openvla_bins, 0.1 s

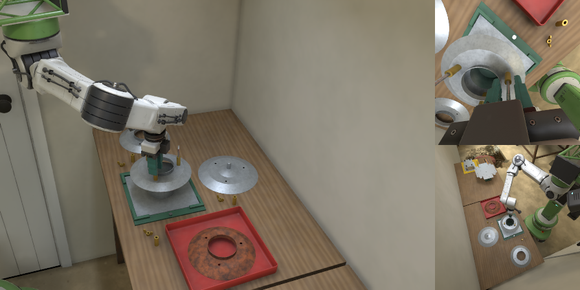R -203 75 1404, -6 81 58, -33 53 -78, 27. Base. Camera 1044, 6 -81 -58

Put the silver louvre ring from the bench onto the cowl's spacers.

128 116 120 128 127 127 60 128 128 128
